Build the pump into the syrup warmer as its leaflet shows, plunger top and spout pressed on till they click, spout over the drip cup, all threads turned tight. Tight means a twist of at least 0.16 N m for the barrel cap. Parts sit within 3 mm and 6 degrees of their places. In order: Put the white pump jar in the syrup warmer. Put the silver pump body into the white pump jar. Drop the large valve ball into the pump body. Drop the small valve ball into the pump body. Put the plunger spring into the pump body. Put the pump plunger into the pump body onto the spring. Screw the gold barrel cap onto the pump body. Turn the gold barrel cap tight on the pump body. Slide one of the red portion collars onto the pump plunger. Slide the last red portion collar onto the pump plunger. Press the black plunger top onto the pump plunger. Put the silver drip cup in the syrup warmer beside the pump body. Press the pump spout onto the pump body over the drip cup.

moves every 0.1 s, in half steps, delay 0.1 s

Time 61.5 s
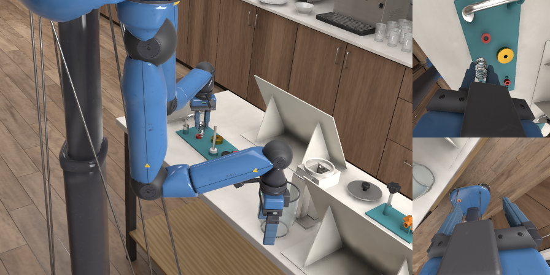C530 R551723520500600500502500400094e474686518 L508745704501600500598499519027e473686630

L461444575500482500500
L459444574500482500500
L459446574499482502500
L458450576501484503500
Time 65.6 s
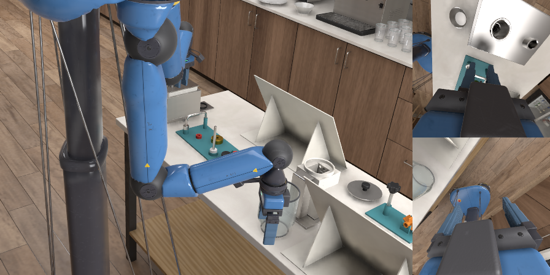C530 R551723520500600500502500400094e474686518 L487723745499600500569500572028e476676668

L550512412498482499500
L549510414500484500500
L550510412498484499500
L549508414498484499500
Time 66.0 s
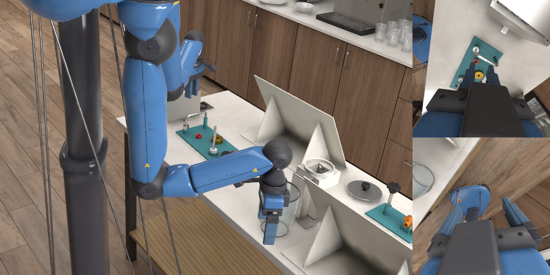C530 R551723520500600500502500400094e474686518 L498726725499600500559500581028e478682651

L549508414498484499500
L549510414498484499500
L549510414500484500500
L549508414500484500500
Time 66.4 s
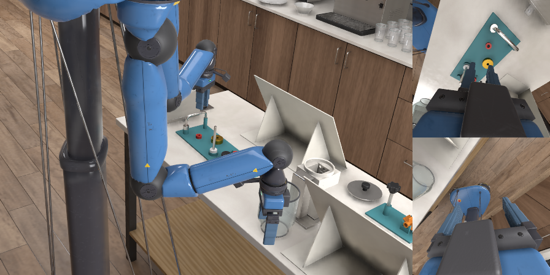C530 R551723520500600500502500400094e474686518 L509728706499600500548500588028e476685637

L545508419499486497500
L543508426499486497500
L534506444498490499500
L522504464498494499500
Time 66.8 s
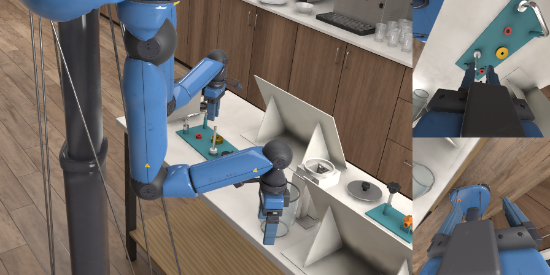C530 R551723520500600500502500400094e474686518 L519729688499600500538500592028e472686627

L511502483
L504500495500498500500
hold
hold
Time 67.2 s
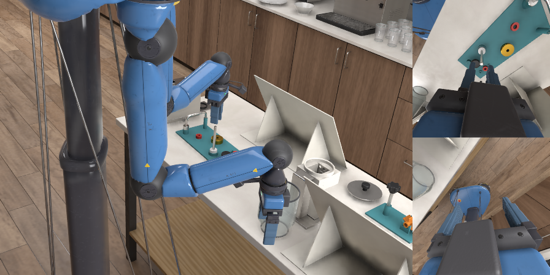C530 R551723520500600500502500400094e474686518 L521730685499600500536500593028e471686625

L499514502
L499530504
L499542502
L500548500501500498500
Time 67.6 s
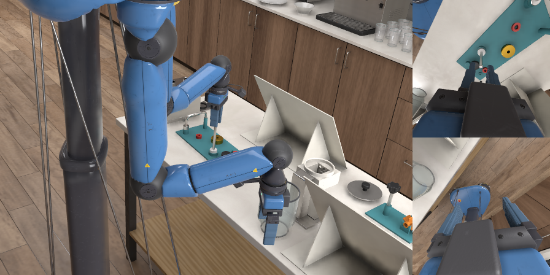C530 R551723520500600500502500400094e474686518 L521734685499600500536500593028e471686625

L498548499
L498540499
L500530500
L500522500
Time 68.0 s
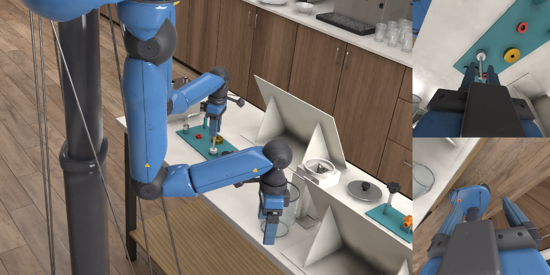C530 R551723520500600500502500400094e474686518 L521744685500600500536500593028e470686624

L500512500
hold
L500500500
L500500500500500500472
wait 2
